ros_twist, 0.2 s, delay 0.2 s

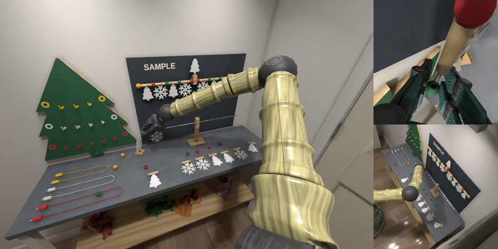R 831 -349 169, 64 31 -70, -76 31 -57, 22. Base. Head -41 31. Camera 119 -60 652, 65 -56 -51, -65 -76 0

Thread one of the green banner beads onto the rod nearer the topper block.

twist: {linear: {x: -0.010, y: -0.024, z: -0.002}, angular: {x: 0.00, y: 0.00, z: 0.00}}
gripper: {position: 0.020}
cmd_vel: {linear: {x: 0.000, y: 0.000}, angular: {z: 0.00}}
head: {pan: 0.00, tilt: 0.00}
